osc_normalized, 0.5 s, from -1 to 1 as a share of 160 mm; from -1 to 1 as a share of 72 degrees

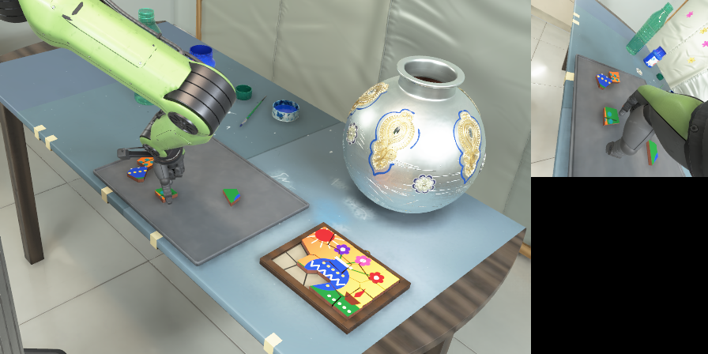R 246 -393 51, -4 -13 -99, 100 5 -5, 38, tips 15 10 124, 15 83 125, 6 43 74, -10 40 66. Base. Camera -932 -491 932, 81 -8 -58, -4 -100 8

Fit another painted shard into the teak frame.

[0.000, 0.000, 0.000, 0.000, 0.000, 0.000, 0.21, 0.000, 0.000, 0.000, 0.000, 0.000, 0.000, 0.000, 0.000, 0.000, 0.000, 0.000, 0.000, 0.000, 0.000, 0.188]
